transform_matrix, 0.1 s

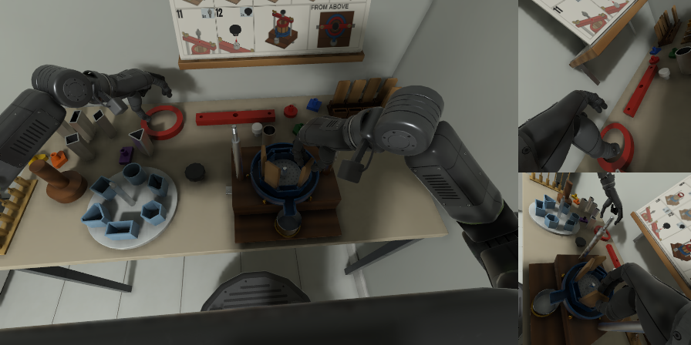R 355 -135 183, 2 1 -100, 71 70 2, 14, tips 15 32 125, 24 61 126, 6 61 126, -10 41 62, -21 39 56. L 588 229 151, 21 -15 -97, -79 56 -26, 70, tips 15 -4 124, 23 -89 125, 6 -89 125, -10 -41 65, -22 -39 59. Base. Head -4 57. Camera 75 -5 624, 51 -4 -86, -8 -100 0
right matrix: -0.703 0.711 0.016 0.355 0.711 0.703 0.012 -0.135 -0.003 0.020 -1.000 0.183; gripper: 0.014; thumb: 0.015 0.032 0.125; index: 0.024 0.061 0.126; middle: 0.006 0.061 0.126; ring: -0.010 0.041 0.062; little: -0.021 0.039 0.056
left matrix: -0.576 -0.790 0.209 0.588 -0.817 0.557 -0.146 0.229 -0.001 -0.255 -0.967 0.151; gripper: 0.070; thumb: 0.015 -0.004 0.124; index: 0.023 -0.089 0.125; middle: 0.006 -0.089 0.125; ring: -0.010 -0.041 0.065; little: -0.022 -0.039 0.059
base: 0.000 0.000 0.000
head: -0.076 1.001

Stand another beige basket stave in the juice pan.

right matrix: -0.703 0.711 0.016 0.355 0.712 0.703 0.012 -0.135 -0.003 0.020 -1.000 0.183; thumb: 0.015 0.033 0.125; index: 0.023 0.061 0.126; middle: 0.006 0.061 0.125; ring: -0.010 0.041 0.065; little: -0.021 0.040 0.058
left thumb: 0.015 -0.005 0.124
